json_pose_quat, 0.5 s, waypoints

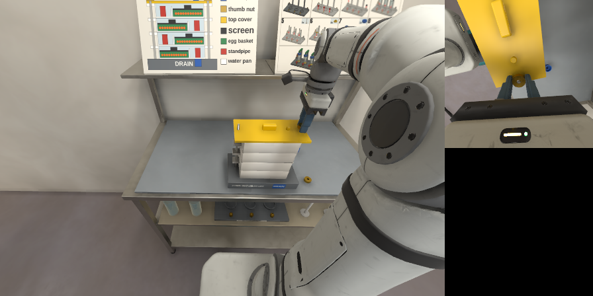R 452 -98 260, 0 0 -100, 99 -14 0, 27. Base. Head 1 43. Camera 6 152 572, 73 2 -68, 2 -100 0
{"arm": {"position": [0.452, -0.098, 0.260], "rotation": [0.000, 0.756, 0.655, 0.000], "gripper": 0.027}, "base": [0.000, 0.000, 0.000], "head": [0.025, 0.752]}

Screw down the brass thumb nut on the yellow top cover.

{"arm": {"rotation": [0.002, 0.990, 0.141, 0.004], "gripper": 0.000}}
